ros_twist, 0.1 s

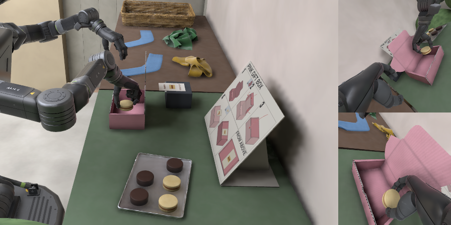R 557 -32 92, 0 0 -100, 88 48 0, 50, tips 15 13 125, 24 78 125, 6 78 125, -10 42 56, -22 42 51. L 525 242 171, 27 -22 -94, -73 59 -34, 52, tips 15 -13 124, 24 -80 125, 7 -80 125, -10 -40 66, -21 -39 60. Base. Camera 517 -1250 760, 15 85 -50, 99 -14 6

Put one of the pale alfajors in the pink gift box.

right_twist: {linear: {x: -0.001, y: 0.007, z: -0.112}, angular: {x: 0.00, y: 0.00, z: 0.00}}
right_gripper: {position: 0.036}
right_thumb: {thumb_x: 0.000, thumb_y: 0.000, thumb_z: 0.000}
right_index: {index_x: 0.000, index_y: 0.000, index_z: 0.000}
right_middle: {middle_x: 0.000, middle_y: 0.000, middle_z: 0.000}
right_ring: {ring_x: 0.000, ring_y: 0.000, ring_z: 0.000}
right_little: {little_x: 0.000, little_y: 0.000, little_z: 0.000}
left_twist: {linear: {x: 0.000, y: 0.000, z: 0.000}, angular: {x: 0.00, y: 0.00, z: 0.00}}
left_gripper: {position: 0.052}
left_thumb: {thumb_x: 0.000, thumb_y: 0.000, thumb_z: 0.000}
left_index: {index_x: 0.000, index_y: 0.000, index_z: 0.000}
left_middle: {middle_x: 0.000, middle_y: 0.000, middle_z: 0.000}
left_ring: {ring_x: 0.000, ring_y: 0.000, ring_z: 0.000}
left_little: {little_x: 0.000, little_y: 0.000, little_z: 0.000}
cmd_vel: {linear: {x: 0.000, y: 0.000}, angular: {z: 0.00}}
